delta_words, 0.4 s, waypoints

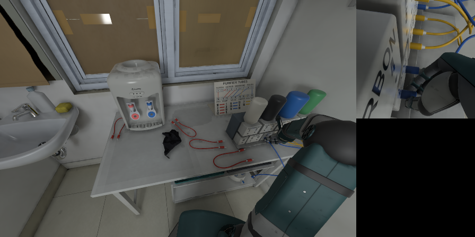R 569 605 476, -30 82 48, 93 37 -4, 5, tips 12 37 124, 22 58 127, 3 55 127. Base. Camera 1397, 0 66 75, 100 0 0

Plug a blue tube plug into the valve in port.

R left 1 near 1 close 5t507525489i497478490m501487492 B500500500
